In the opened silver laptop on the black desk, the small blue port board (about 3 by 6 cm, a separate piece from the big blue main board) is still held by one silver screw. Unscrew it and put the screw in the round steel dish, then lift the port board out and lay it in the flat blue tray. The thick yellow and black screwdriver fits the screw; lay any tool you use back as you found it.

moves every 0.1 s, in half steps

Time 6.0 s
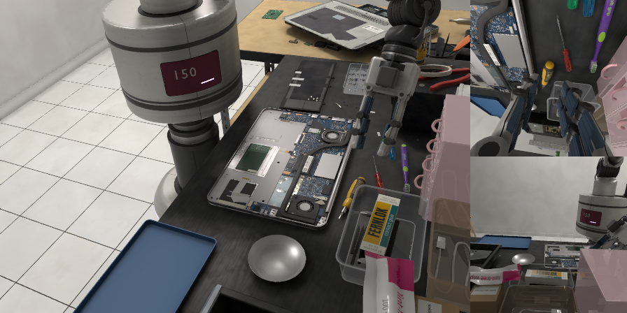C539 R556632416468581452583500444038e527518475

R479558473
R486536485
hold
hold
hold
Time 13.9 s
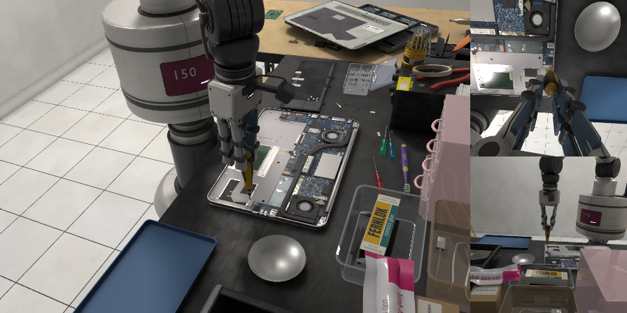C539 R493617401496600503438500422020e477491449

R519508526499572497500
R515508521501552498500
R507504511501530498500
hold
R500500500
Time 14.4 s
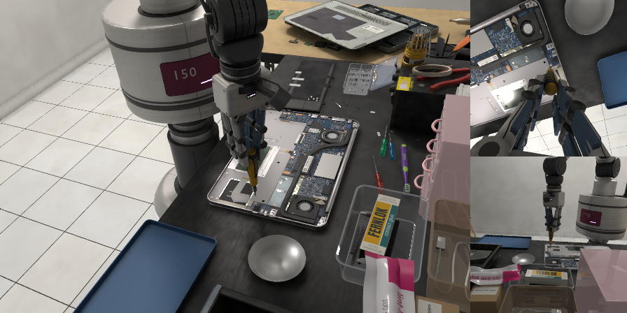C539 R496618405498600504416501446020e478490450

hold
R500502500
R499510497
R499520497499500502500
R499524497
R500522500
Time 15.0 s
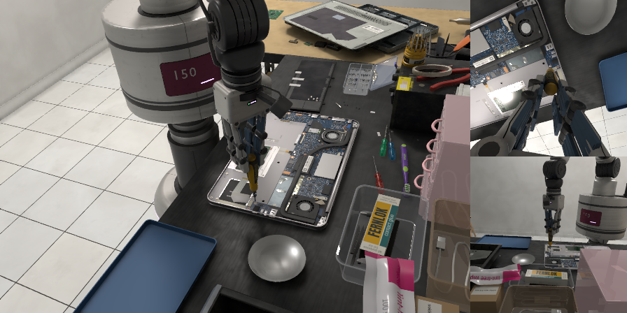C539 R495622404497600504416500446020e479492448

R500520500
R499528502500494500500
R497528498502470501500
R493528500503440502500
R491528499504414505500
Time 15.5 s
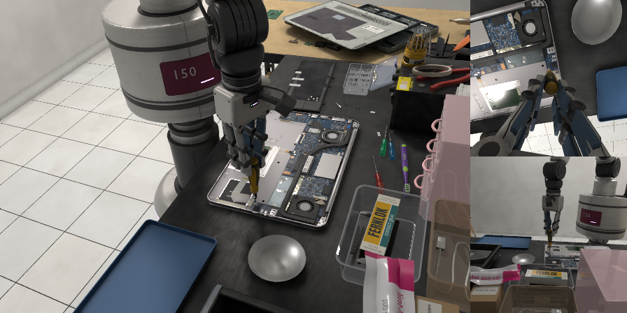C539 R496623403498600501430500429020e479493448

R489528498504396505500
R490526497504388505500
R491526495501388505500
R497524493501388505500
R500522493501386505500
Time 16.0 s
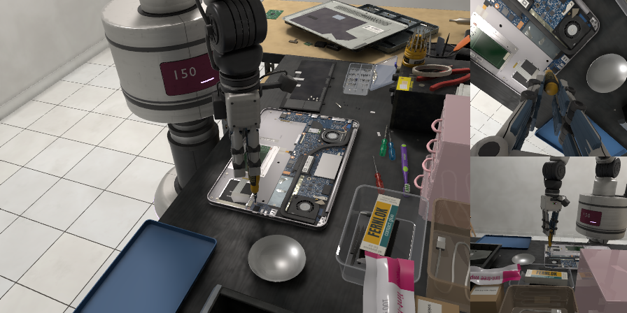C539 R495623401497600498520499402020e479493447

R501522494500386504500
R503520495498386503500
R505518496498388503500
R507518497498388503500
R507518500498386503500
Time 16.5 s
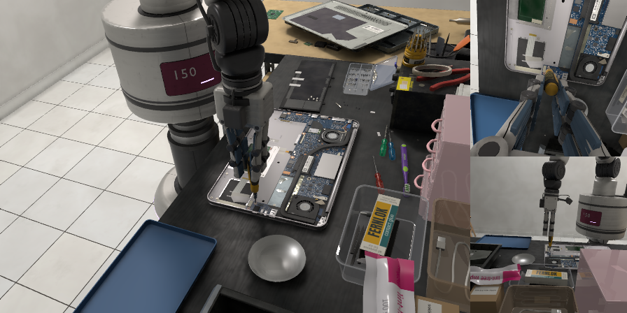C539 R497623399500600496594499467020e479493447

R508518502498386503500
R510518503498386503500
R509518505499388502500
R506518509499388502500
R505518510497388501500
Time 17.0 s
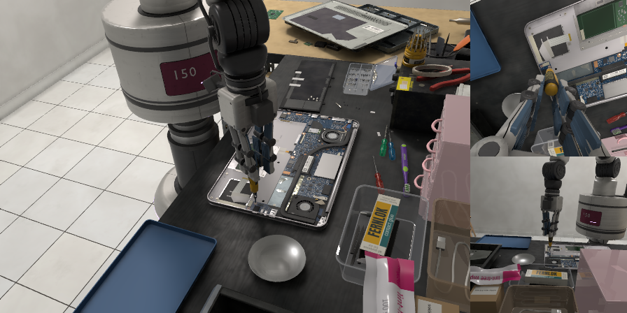C539 R500623399503600497576499565020e479493447

R504518512497388501500
R503518511500386500500
R500518512500386500500
R497518512500388500500
R496518514500388500500
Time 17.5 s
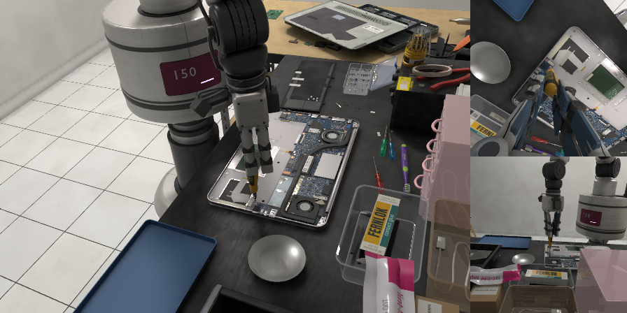C539 R500623402505600501484500599020e479493448

R493518515500388500500
R492518514500386500500
R491518511500388500500
R489518507502388501500
R487518506502390501500
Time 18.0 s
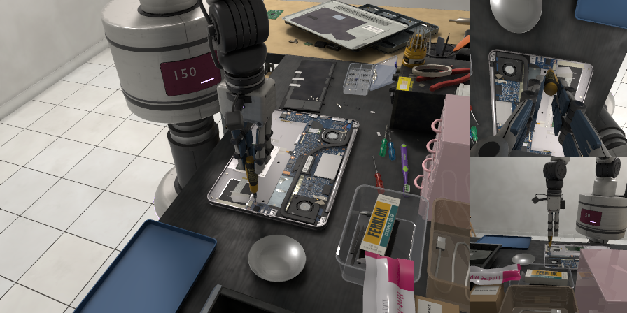C539 R498623404502600503407500537020e479493448

R488518504503402502500
R490514505503422502500
R492494505503456502500
R495476504
R500474500
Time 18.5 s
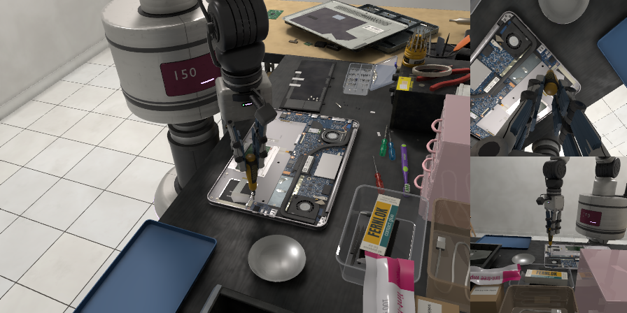C539 R496621405499600505402500482020e479492449

R500488500500498500500
R500500500
hold
R502498501500506500500
R505500496498530499500
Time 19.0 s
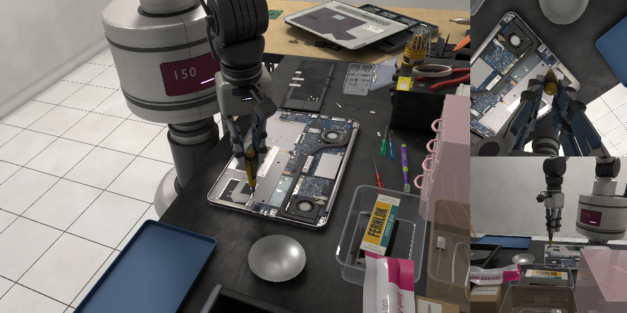C539 R497619405499600505402500483020e478491449

R509500494498560499500
R508500495498586499500
R509500496498600499500
R508500495500608500500
R508500495500610500500
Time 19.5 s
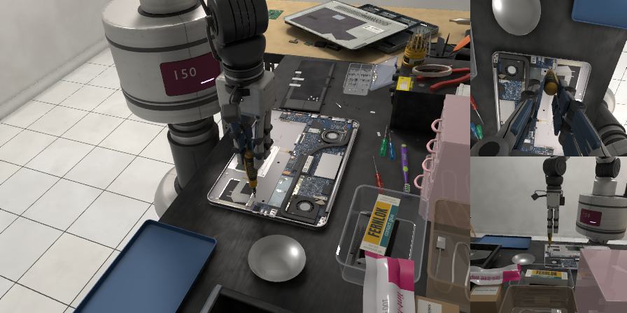C539 R499619404502600503418500558020e478491449

R506500494500610500500
R504500493500610500500
R502500489500612500500
R501500491500612500500
R498500492500610500500
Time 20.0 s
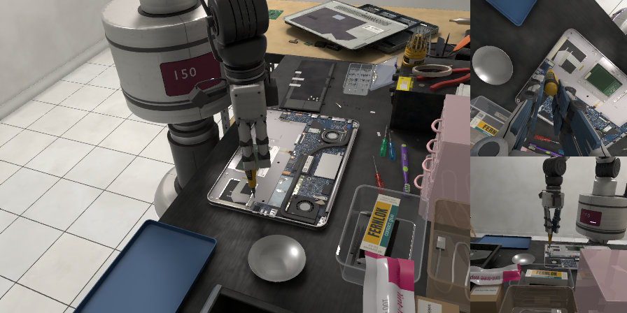C539 R500619401503600500508500600020e479491449

R498500492500610500500
R495500492500610500500
R494500494500610500500
R491500495500612500500
R490500497500610500500
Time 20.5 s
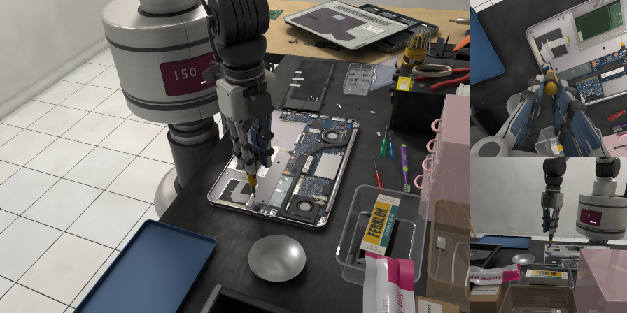C539 R499619400502600497584500554020e479491449

R491500499500610500500
R492500502500612500500
R492500502500612500500
R491500504500612500500
R492500505500612500500
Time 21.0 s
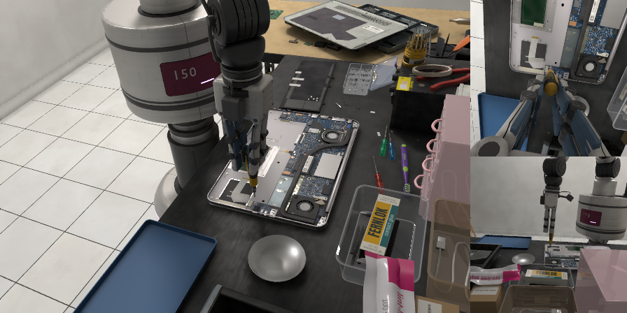C539 R496619400497600497584501446020e479491449

R496500507500610500500
R498500508500610500500
R497502510500612500500
R499504509498612499500
R502506508498610499500
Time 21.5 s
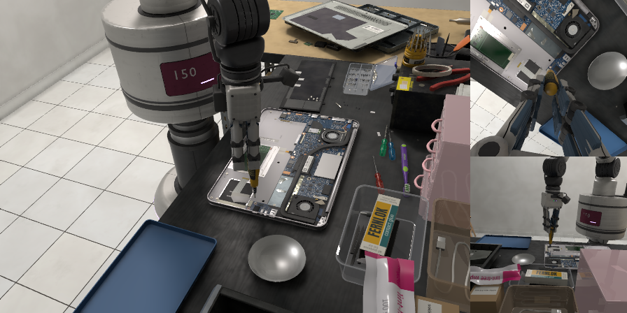C539 R495619402496600500507500400020e479491449

R504506509500610500500
R505506508501610498500
R504506505500596500500
R502506504500576500500
R503512502500544500500
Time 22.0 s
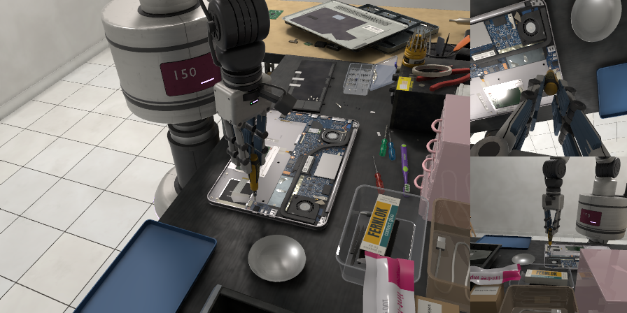C539 R496621404498600503419500441020e479492448

R502516501
R500512500
hold
hold
R498508499500470500500
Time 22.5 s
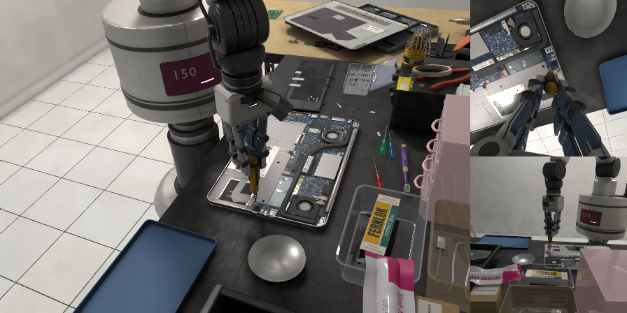C539 R496623404498600503416500447020e479493448

R497508498500438500500
R495510497502412501500
R494510494502396501500
R495510492500386500500
R497510493499386502500
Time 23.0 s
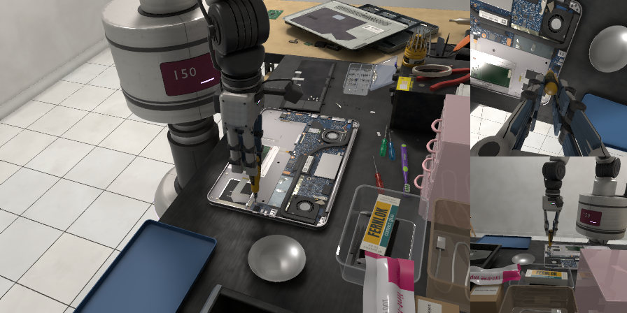C539 R495623402497600501479500402020e479493448

R498508492499386502500
R501508491499388502500
R502510492499386502500
R504510493499386502500
R506510494499386502500
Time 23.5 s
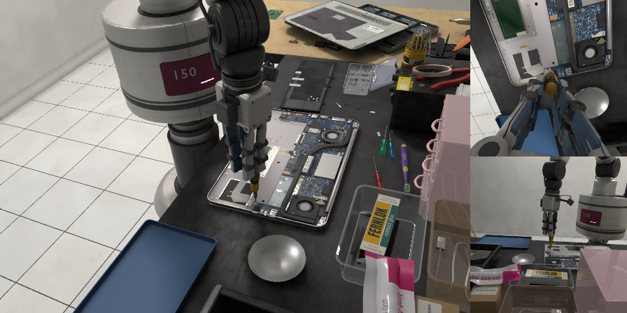C539 R496623400498600498573500432020e479493448

R506510494499386502500
R507510497497388501500
R508510498497388501500
R509510501498386499500
R509510501500386500500
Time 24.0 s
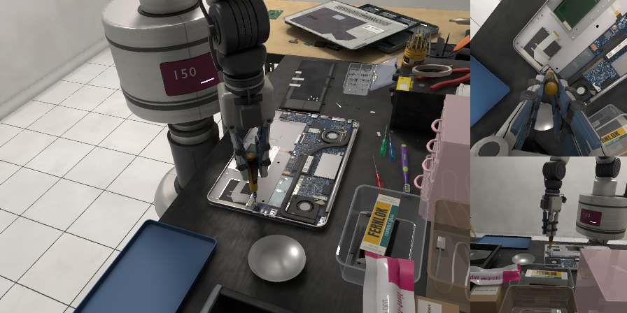C539 R498623400501600497596500527020e479493448

R507510504498386499500
R508510507498386499500
R505510508498386499500
R505510508498388499500
R502510508498386499500
